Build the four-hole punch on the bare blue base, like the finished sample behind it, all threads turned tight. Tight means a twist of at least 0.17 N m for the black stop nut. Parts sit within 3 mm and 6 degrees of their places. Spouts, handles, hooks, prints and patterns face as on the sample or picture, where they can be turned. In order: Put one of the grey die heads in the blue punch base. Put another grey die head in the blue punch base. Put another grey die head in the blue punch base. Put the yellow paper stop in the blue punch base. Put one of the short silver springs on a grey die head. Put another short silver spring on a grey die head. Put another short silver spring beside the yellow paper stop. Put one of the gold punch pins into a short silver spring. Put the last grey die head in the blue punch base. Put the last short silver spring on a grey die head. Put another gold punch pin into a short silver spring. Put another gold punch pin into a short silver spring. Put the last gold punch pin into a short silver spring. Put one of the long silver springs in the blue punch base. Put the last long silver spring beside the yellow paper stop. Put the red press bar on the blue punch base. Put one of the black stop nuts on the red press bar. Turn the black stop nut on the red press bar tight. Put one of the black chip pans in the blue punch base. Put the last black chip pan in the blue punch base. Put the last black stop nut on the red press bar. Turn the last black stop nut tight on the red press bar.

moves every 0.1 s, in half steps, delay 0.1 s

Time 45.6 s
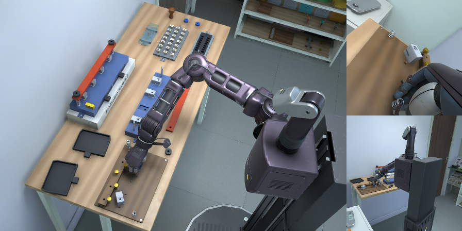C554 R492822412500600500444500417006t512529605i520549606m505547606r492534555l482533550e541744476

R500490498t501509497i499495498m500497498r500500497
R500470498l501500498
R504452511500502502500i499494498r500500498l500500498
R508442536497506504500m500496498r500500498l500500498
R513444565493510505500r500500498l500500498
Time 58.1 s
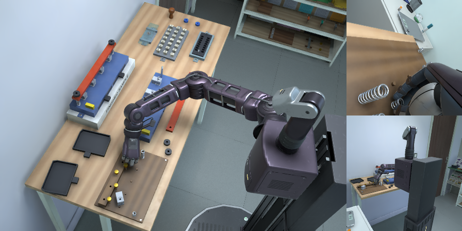C554 R486818421483599498514500401005t511530604i520547606m505547605r492534553l482533548e545766476

R511444541494512499500i498492497r500500498
R514448568490518498500r500500498l500500498
R519456587486522498500t503511496r500500498
R519460597486526498500r500500498l500501498
R521460597486526498500r500501498
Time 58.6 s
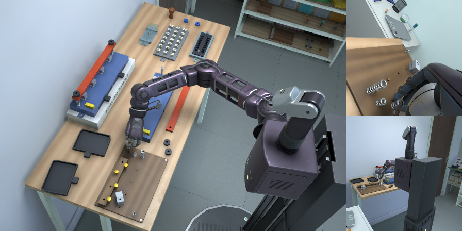C554 R489806439483598491497491400004t512529604i520546606m505546605r492534550l482533545e556761489

R521464597486526498500l500501498e559482545
R520470601486526498500i498492497r500501499e558484539
R520484603486526498500t502511497r500501499l500501499e557490533
R522498604486528499500
R522510604486528501500t502512496r500501499
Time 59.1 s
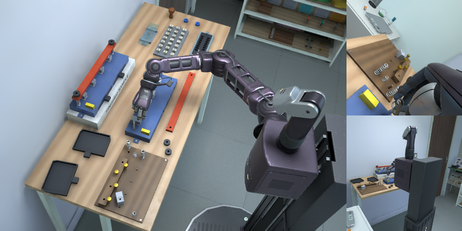C554 R494800466482597483473478406004t512529604i520546606m505546605r492535548l482535543e571758498

R522514604485528503500m500496498
R522518604485528503500i498491497
R522518602485528503500
R521516597486526501500
R520514591487524502500
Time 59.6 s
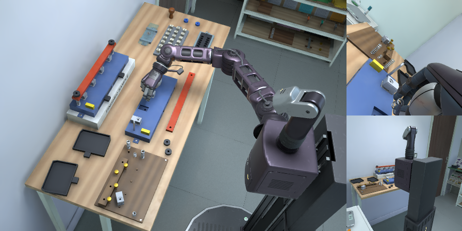C554 R500804493474593475452465420004t511530604i521546606m506546605r492536547l482535543e580761501

R516512570491520503500e500506500
R510510546496514501500e498500498
R506504523498508502500
hold
hold
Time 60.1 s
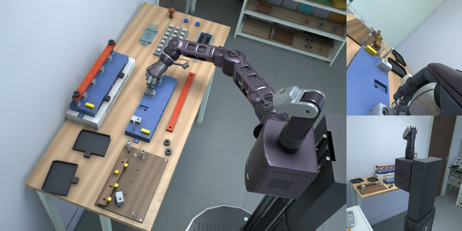C554 R502807504470591473444460427004t511530604i521546606m506546605r492536547l482535543e581761501

R500498498
hold
hold
R504508499495496493500
R506518499492494488500
R504518499494496491500
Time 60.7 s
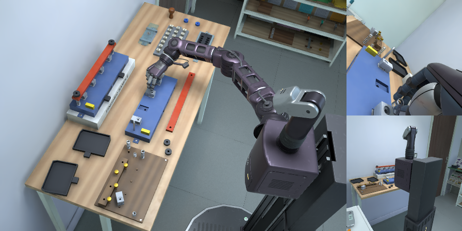C554 R502808504474592469444460427004t511530604i521546606m506546605r492536547l482535543e577763500

R504510499
R506502499
R506500501502500498500t504512496
R502500500507500493500
R499498496516500489500
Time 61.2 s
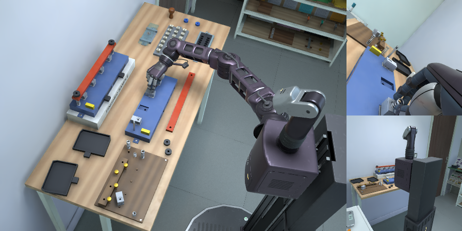C554 R503810505478593470443463427004t512530604i521546606m506546605r492536547l482535543e576763499

R497498491524500482500
R496498489528500479500
R494500489528500479500
R494500489526500480500
R496500491517500487500i497490496m499496499
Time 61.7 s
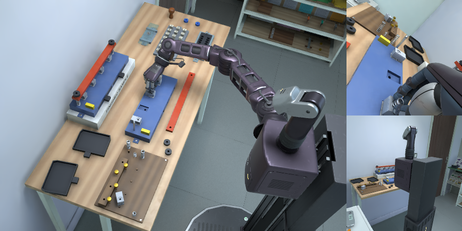C554 R502811504495600492439490421004t512530604i521546606m506546605r492536547l482535543e576758500

hold
hold
hold
Rt501506498i499495498m500498499
Rt499500500i501500500m501500500
